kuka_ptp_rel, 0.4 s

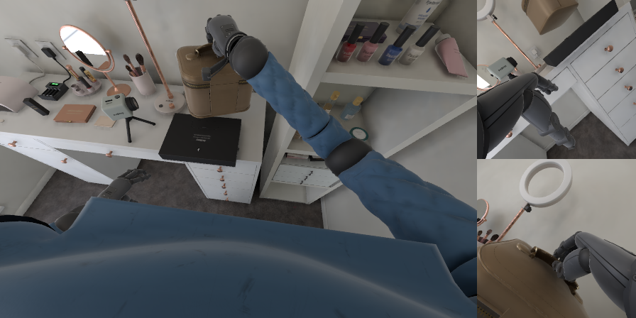R joints 59 -3 -54 89 -2 -55 42, 620 145 1083, 58 32 -75, 65 36 67, 0, tips 18 52 118, 25 67 125, 6 66 124, -14 63 121. L joints -52 46 10 108 13 8 27, 272 426 723, 37 -8 -92, -90 19 -38, 96, tips 17 13 122, 29 -102 125, 6 -107 125, -18 -107 121. Torso joints 362. Camera 120 11 1347, 47 6 -88, 13 -99 0

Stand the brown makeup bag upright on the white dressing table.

R: PTP_REL {A1 10.65, A2 -7.12, A3 -12.36, A4 -27.41, A5 -9.87, A6 3.06, A7 24.91}
L: PTP_REL {A1 -0.27, A2 -0.01, A3 0.27, A4 0.30, A5 0.02, A6 -0.08, A7 0.01}
SET_torso({t1 -1.2})
